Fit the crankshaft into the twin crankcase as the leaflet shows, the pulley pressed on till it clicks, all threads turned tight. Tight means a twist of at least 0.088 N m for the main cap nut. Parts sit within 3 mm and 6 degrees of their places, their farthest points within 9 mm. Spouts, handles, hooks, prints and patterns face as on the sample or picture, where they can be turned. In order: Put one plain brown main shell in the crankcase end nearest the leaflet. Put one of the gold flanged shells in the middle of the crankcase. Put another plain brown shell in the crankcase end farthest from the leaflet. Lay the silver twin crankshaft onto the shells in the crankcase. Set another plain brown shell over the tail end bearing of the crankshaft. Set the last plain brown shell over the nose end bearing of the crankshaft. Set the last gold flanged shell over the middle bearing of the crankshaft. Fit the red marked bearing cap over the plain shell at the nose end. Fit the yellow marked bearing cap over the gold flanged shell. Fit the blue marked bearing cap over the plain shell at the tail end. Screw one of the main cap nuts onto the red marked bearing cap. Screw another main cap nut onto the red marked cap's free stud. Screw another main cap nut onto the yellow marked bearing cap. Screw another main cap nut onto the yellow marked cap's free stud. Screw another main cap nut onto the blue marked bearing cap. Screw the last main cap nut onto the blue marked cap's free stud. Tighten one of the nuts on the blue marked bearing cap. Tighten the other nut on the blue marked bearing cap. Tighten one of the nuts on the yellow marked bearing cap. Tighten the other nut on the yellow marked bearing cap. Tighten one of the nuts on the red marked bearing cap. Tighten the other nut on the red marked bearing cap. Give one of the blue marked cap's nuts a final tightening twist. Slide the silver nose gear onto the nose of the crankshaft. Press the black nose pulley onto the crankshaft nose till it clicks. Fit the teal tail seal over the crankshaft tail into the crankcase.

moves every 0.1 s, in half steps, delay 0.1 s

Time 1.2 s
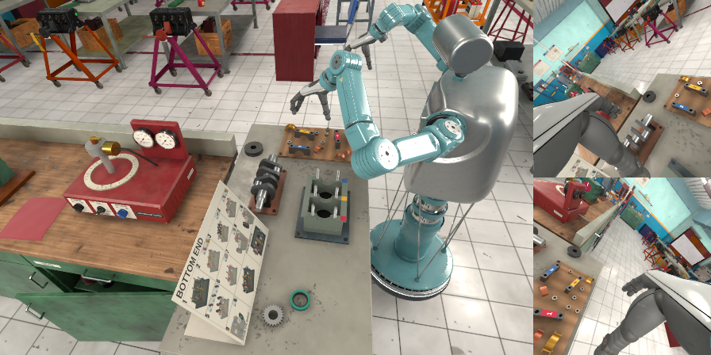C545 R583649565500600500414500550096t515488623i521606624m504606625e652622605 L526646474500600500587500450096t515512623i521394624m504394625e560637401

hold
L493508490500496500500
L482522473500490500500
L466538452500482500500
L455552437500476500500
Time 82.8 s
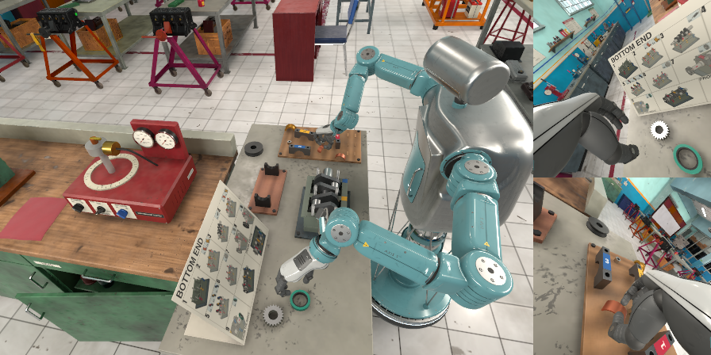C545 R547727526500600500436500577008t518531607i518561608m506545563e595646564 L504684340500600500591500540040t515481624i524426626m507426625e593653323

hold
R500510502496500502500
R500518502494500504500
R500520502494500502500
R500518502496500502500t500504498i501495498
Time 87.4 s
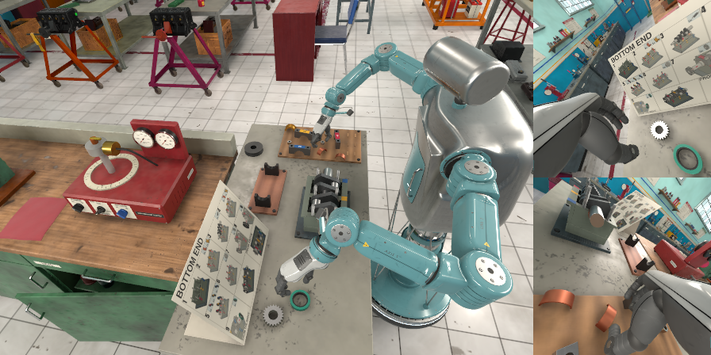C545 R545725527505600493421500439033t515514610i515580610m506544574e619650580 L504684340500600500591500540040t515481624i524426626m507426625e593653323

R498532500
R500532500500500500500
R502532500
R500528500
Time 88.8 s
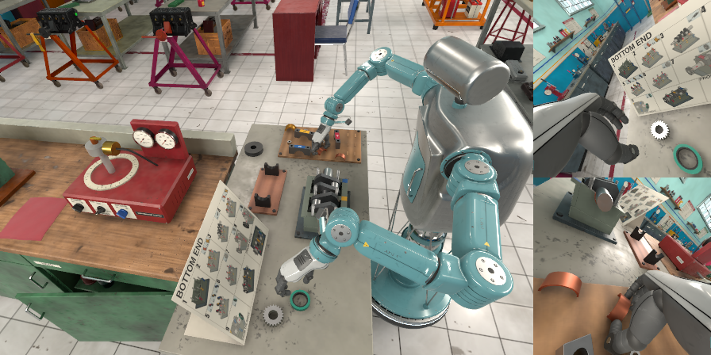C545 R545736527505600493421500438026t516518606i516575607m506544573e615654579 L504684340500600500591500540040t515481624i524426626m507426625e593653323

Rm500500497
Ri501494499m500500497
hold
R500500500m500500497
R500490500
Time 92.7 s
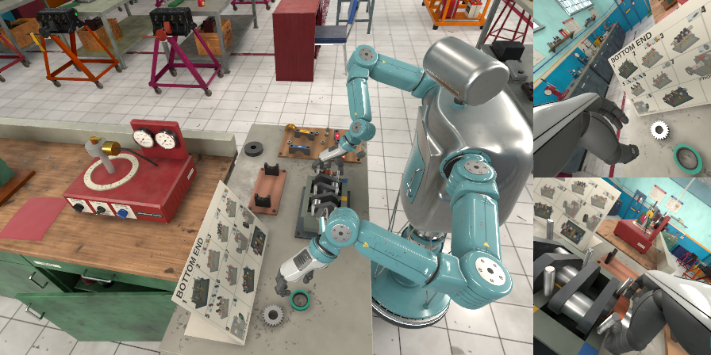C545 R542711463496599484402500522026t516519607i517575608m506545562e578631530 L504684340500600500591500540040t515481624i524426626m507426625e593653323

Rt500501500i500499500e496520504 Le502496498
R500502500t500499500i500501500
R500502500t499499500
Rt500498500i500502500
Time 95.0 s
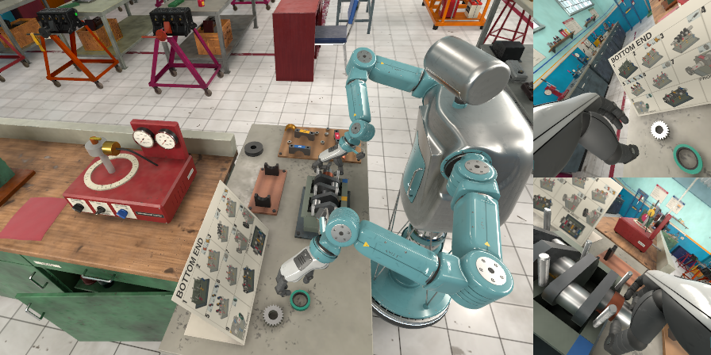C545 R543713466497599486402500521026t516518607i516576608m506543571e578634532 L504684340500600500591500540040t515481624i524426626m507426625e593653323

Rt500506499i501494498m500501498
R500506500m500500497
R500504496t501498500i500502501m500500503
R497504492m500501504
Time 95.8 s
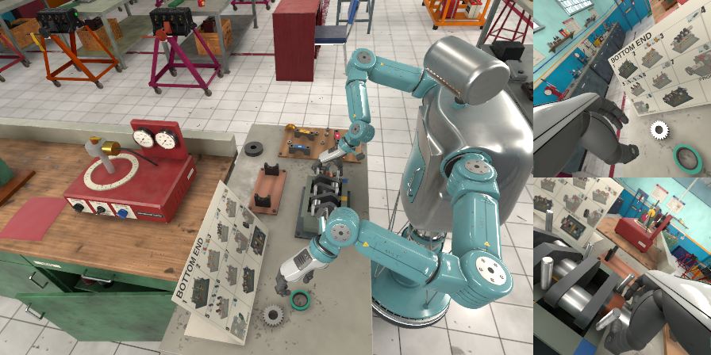C545 R542713464498599486402500521025t516519606i516575608m506544572e578634531 L504684340500600500591500540040t515481624i524426626m507426625e593653323

Rm500500506
hold
hold
hold
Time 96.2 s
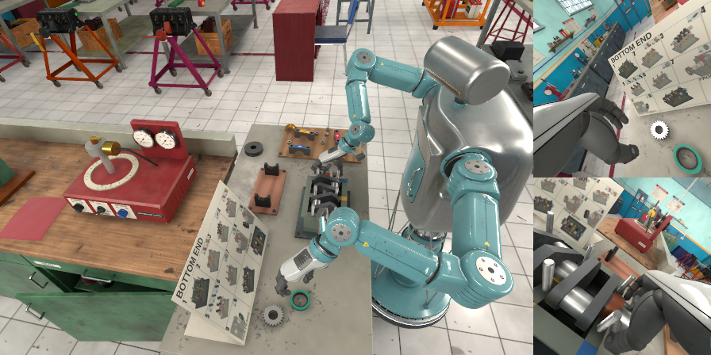C545 R542713464497599486402500521025t516519606i516575608m506543574e578634530 L504684340500600500591500540040t515481624i524426626m507426625e593653323

hold
R500508496m500501505
Rt501500500
Rt499497501i499503500
R502504502t500494502i499504501
R505498510t500494503m500501504
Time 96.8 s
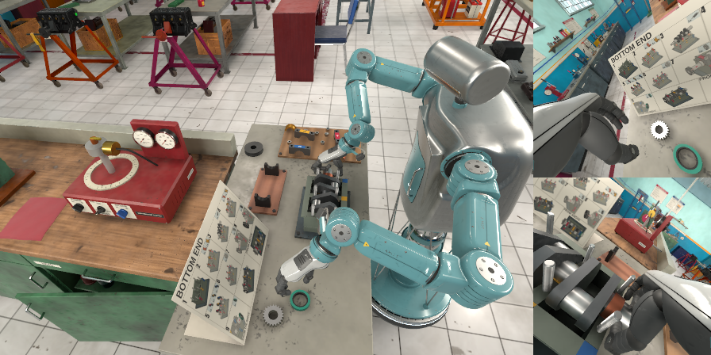C545 R542713463497599486402500521027t516518607i516576608m506543575e578634530 L504684340500600500591500540040t515481624i524426626m507426625e593653323

R505478520t500497502
R504460524t499500500i500501500
R504452522t500501499m500500498e522462524
R503460518m500500496
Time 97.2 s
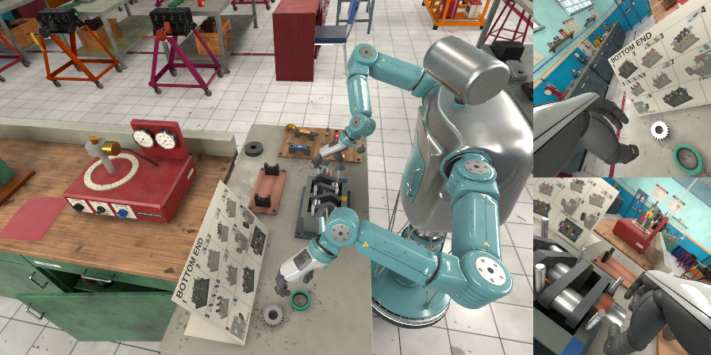C545 R543707467498599486402501521033t515514609i516579609m506544578e580631534 L504684340500600500591500540040t515481624i524426626m507426625e593653323

R503478510
R500492504
hold
hold
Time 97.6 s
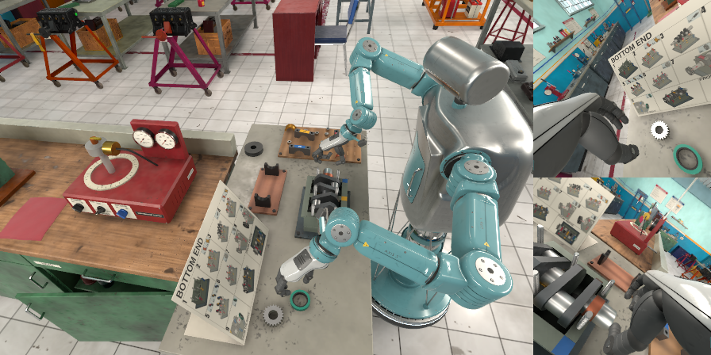C545 R544703469498599486402501521032t516514608i516579608m506544574e583627537 L504684340500600500591500540040t515481624i524426626m507426625e593653323

hold
R497504486t500501499i500499499
R494510472500500502500
R494516474t500501499
R497520484
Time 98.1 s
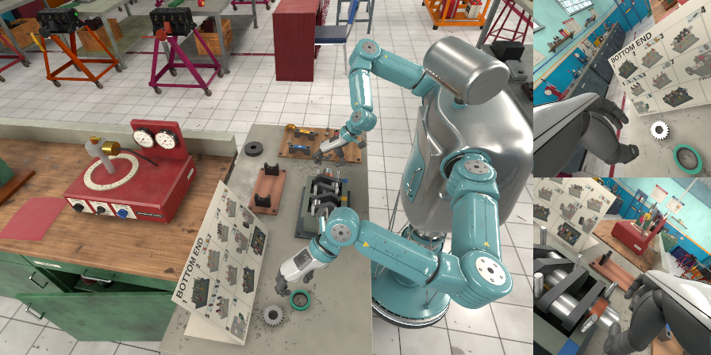C545 R543703466497599486402500521031t516515607i516578608m506544574e581628534 L504684340500600500591500540040t515481624i524426626m507426625e593653323

R500522494
R500524498500498500500
R500526500
R500526500
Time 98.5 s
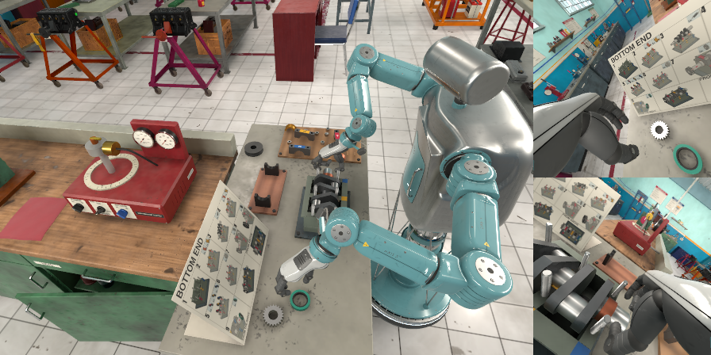C545 R543708464497599486402500520031t516516607i516578608m506544574e579631532 L504684340500600500591500540040t515481624i524426626m507426625e593653323

R500522500
R500520500t500503499i500497500
R500512500t500501500i500499500
R500508500t500504499i500496499m500500499
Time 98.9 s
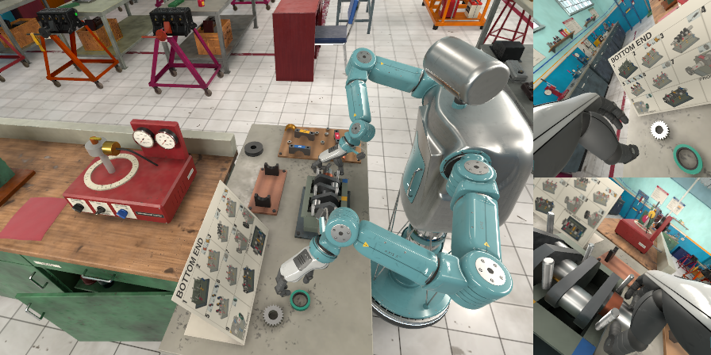C545 R543712464497599486402500520031t516516607i516578608m506544574e578634532 L504684340500600500591500540040t515481624i524426626m507426625e593653323

Rt501506499i501494498m500500497
Rm500500497
R502506496t501506499i501495499m500500497e499494492
R499504492t501499501i499503502m500500503e497498486
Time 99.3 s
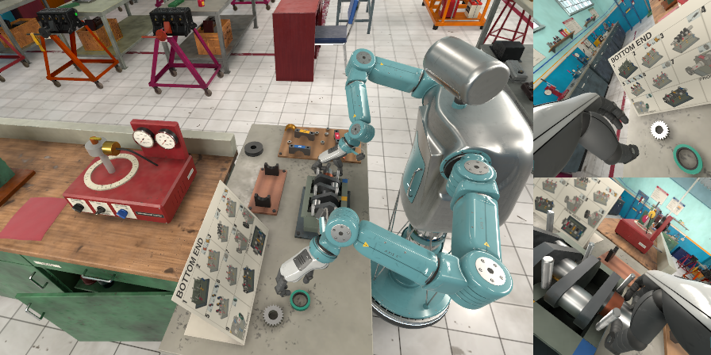C545 R542713464497599486402500520023t516520606i517572606m506544570e578635531 L504684340500600500591500540040t515481624i524426626m507426625e593653323

hold
R498502496m500499505
Rt500499500i500501500m500499506
Rm500499506
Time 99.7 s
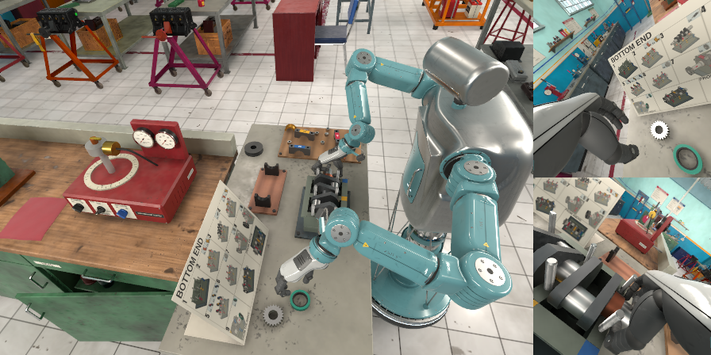C545 R542713463497599487402500520025t517519607i516574608m506544570e578634530 L504684340500600500591500540040t515481624i524426626m507426625e593653323

Rm500500506
Rt499500500m500501506
hold
hold
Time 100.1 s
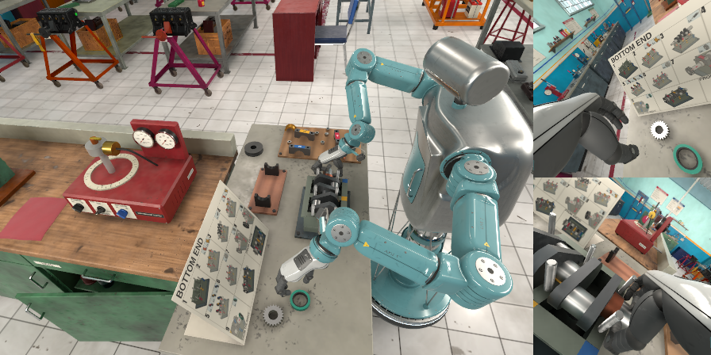C545 R542713463497599487402499520024t517519607i516574608m506542573e578634530 L504684340500600500591500540040t515481624i524426626m507426625e593653323

R502502506t499495501i499505501m500502505
R503492512
R503476520m499502504
R506458524m499501500
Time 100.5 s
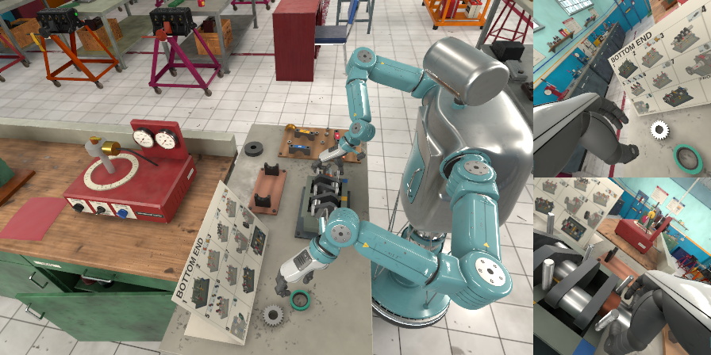C545 R543711465497599487402500520031t516515607i516579609m506544578e578633531 L504684340500600500591500540040t515481624i524426626m507426625e593653323

R506454522m500499497
R503460516m500499496e517472517
R501478510e510482505
R500492504
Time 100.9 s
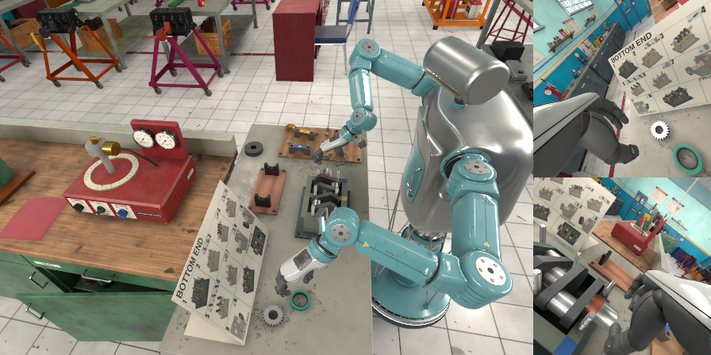C545 R543703469497599486402500520032t516514608i516579609m506544575e582628537 L504684340500600500591500540040t515481624i524426626m507426625e593653323

hold
hold
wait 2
Lt500503501i499495501m499504498
Lt500513502i497485502m498517487
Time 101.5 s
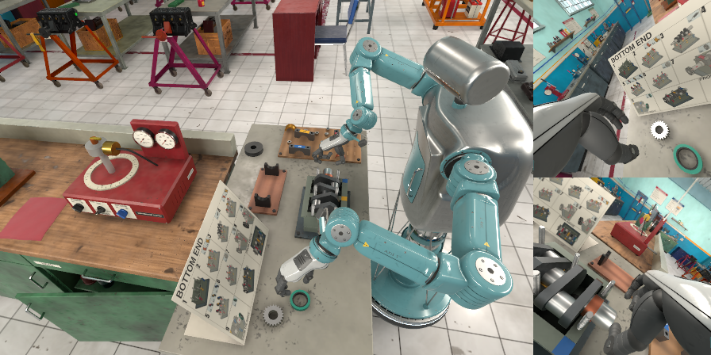C545 R544702469497599486402500520032t516514608i516579609m506544574e583627537 L504684340500600500591500540040t515481624i524426626m507426625e593653323

Lt500523500i496475500m499529467
Lt500527498i495475497m500525458
Lt500520497i494483496m501513464
Li495492497m501503484
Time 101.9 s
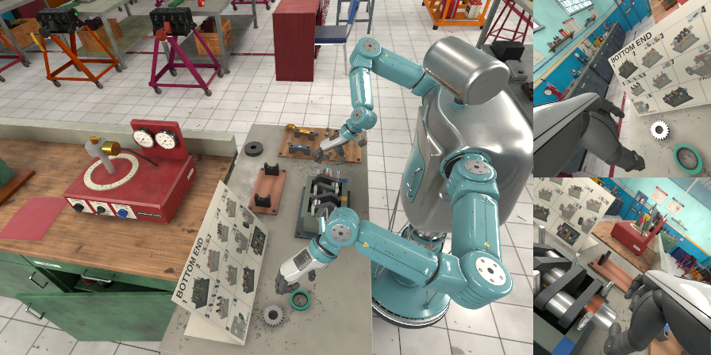C545 R544702469497599486402500520032t516514608i516579609m506544574e583627537 L504684340500600500591500540058t515501625i520402626m505454595e593653323

Lm501501493
Lm500500496
hold
hold
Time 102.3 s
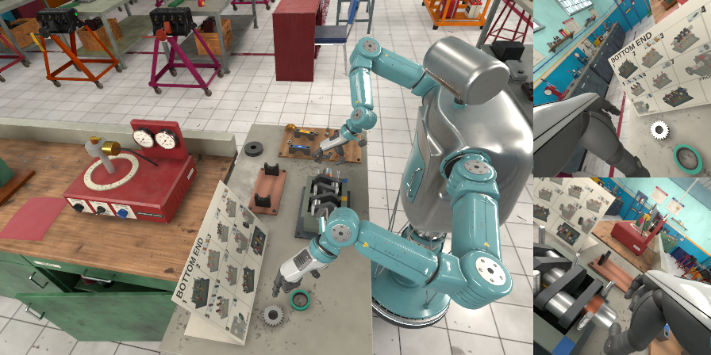C545 R544702469497599486402500520032t516514608i516579609m506544574e582627537 L504684340500600500591500540071t515512623i515394624m506457576e593653323

hold
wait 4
R500476502 L508502522500502500500t500496501i500511502
R500450506500502500500 L518504549500506500500t500490501i500517500
R501424514 L528502580502510500500t500488501i500517496
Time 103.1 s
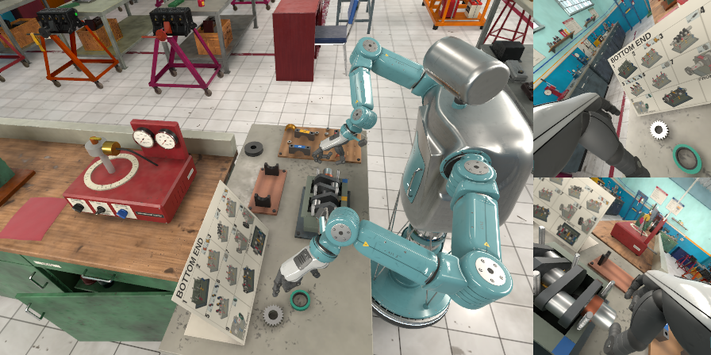C545 R543701469497599487402500520032t516514608i516579609m506544574e583626537 L505685341500600500592500540070t515511623i515396624m506456574e593653323

R502410526502504500500e540448525 L535500602502512500500t500488500i500513489
R505408546502506498500 L540498615502516498500t500490495i500505493
R507418564502508498500 L541496617502516498500t500489488i500504492e471494512
R508440582502508498500 L541492619502516498500t501488490i500502500e461490519
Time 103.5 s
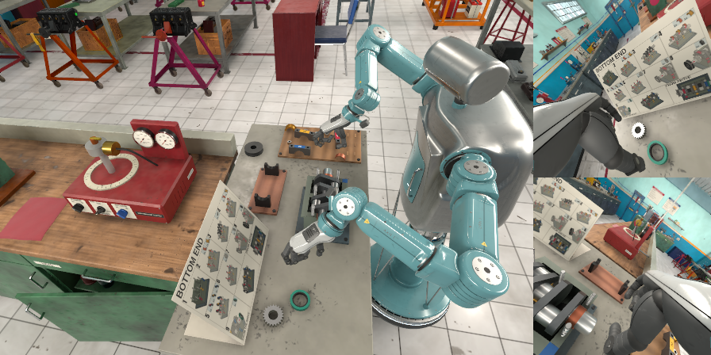C545 R544683475497599487403500523032t516514608i516579609m506544574e591616543 L512685362500600501595500532045t515496624i515417616m506456574e591653324

R509460594504510498500 L541488619502516500500t501485499i501513495m500500498
R509480602504512498500 L541488619504516500500t500501499i500501496m501500500
R510494606504512498500e557516566 L541488617504516498500t500500496i500499500
R510504606504512498500e559520562 L541488617502516498500t500492494i501505500m500500499
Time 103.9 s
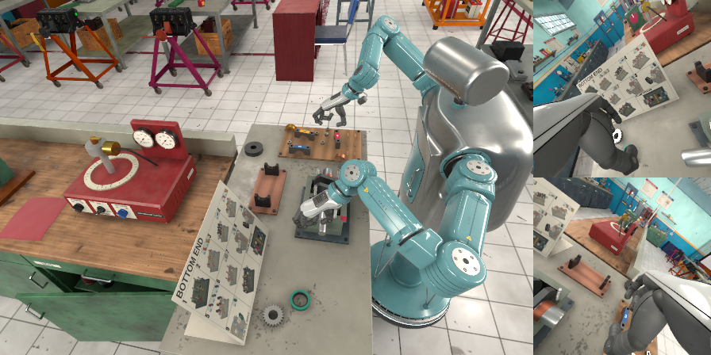C545 R546673491497599489404501529032t516514608i516579609m506544574e603615558 L519683384500600501598500522027t516483617i516424613m506456573e581651330

R510510606504514498500e556526556 L541488619502516500500t499503497i499498499m500500501
R510516606504514498500e556534554 L541492619502516500500t500501501i500501499
R510520604504512498500e556538550 L541494617502516498500t500495499i500506497m500500498
R510522604504512498500e555538544 L543498617502516498500t500501499i500499500m499500500
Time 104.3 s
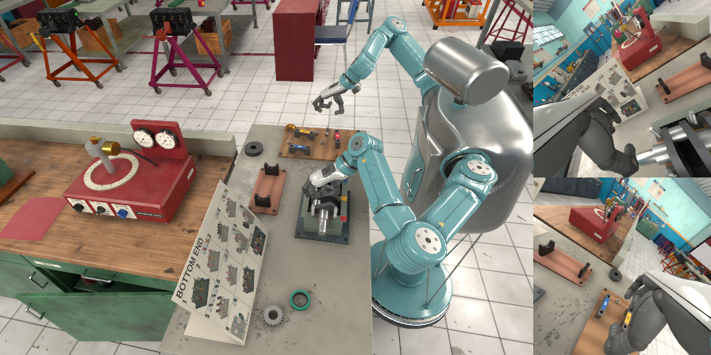C545 R548675517498600492408501539032t516514608i516579609m506544574e616621571 L529680412501600503600499509029t515484612i516423611m506457574e566649343

R510524604504512498500 L543502619504516500500t500496498i500503499m500500498e443482596
R510524604504512498500 L541508619504516500500t500507498i499492500m500500502e453472596
R510524604504512498500 L541514617502516500500t500505498e461470603
R510522604504512500500 L540518615502516500500
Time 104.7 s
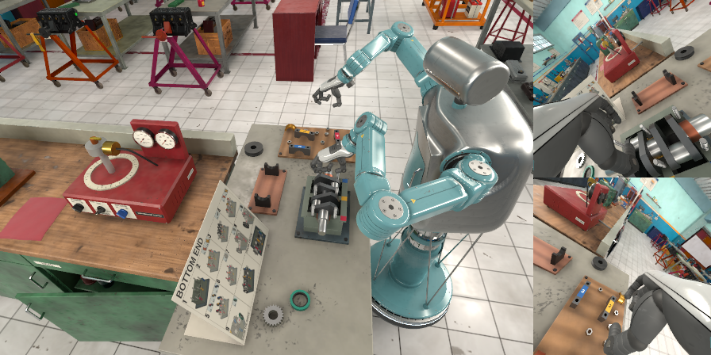C545 R550680539499600494412502547032t516514608i516579609m506544574e628630580 L538681438502600504600498497026t515482611i516425611m506457573e554644363

R510522604504512500500 L540526615504514500500
R510518604506514498500 L538536614504514500500
R510514604506514498500 L538544612502516500500
R510506604504512500500 L538552606502516500500e497524600
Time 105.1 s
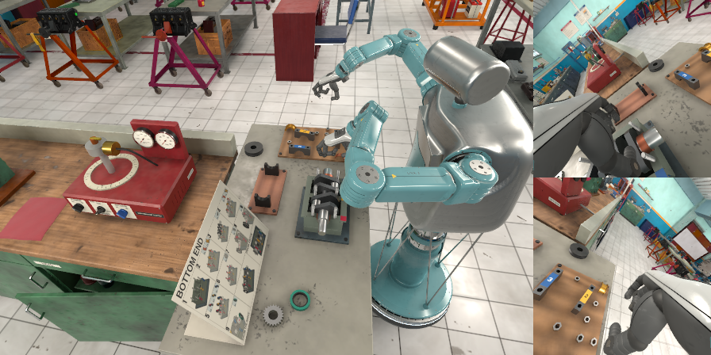C545 R552685562500600497416502555032t516514608i516579609m506544574e638639584 L547686463502600505599499486033t516486609i515420610m506456574e548644387

R509498600504512500500 L538558604504514500500e505526596
R508494580504510500500 L535566600504512502500e511534591
R504494554 L533574596504512502500e516542587
R502496528502504500500 L531580590502512500500e522560579
